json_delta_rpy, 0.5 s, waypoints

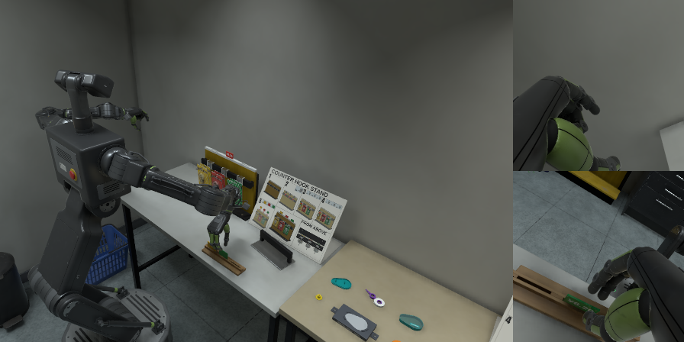R 312 -429 834, 0 -20 -98, -100 1 0, 20, tips 15 30 124, 23 65 125, 6 65 125, -10 40 66, -22 39 59. L 474 327 1123, 50 7 -86, -86 -12 -50, 38, tips 15 -10 124, 15 -83 126, 6 -44 74, -10 -41 66, -21 -39 59. Base. Camera -525 -1249 1829, 69 55 -47, 64 -77 5

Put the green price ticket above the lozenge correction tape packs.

{"right": {"position": {"x": -0.5, "y": -0.6, "z": -20.9}, "rotation": {"roll": -0.1, "pitch": 0.1, "yaw": -0.1}, "thumb": {"thumb_x": 0.1, "thumb_y": -0.2, "thumb_z": 0.0}, "middle": {"middle_x": 0.0, "middle_y": 0.1, "middle_z": 0.0}, "ring": {"ring_x": -0.1, "ring_y": 0.0, "ring_z": -0.5}, "little": {"little_x": 0.3, "little_y": -0.1, "little_z": 0.0}}, "left": {"position": {"x": 0.0, "y": -0.1, "z": 0.1}, "thumb": {"thumb_x": -0.1, "thumb_y": -0.1, "thumb_z": 0.0}, "index": {"index_x": 0.0, "index_y": 0.1, "index_z": 0.0}, "middle": {"middle_x": 0.0, "middle_y": -0.1, "middle_z": -0.2}, "ring": {"ring_x": 0.0, "ring_y": -0.1, "ring_z": -0.3}, "little": {"little_x": 0.6, "little_y": 0.0, "little_z": -0.8}}}
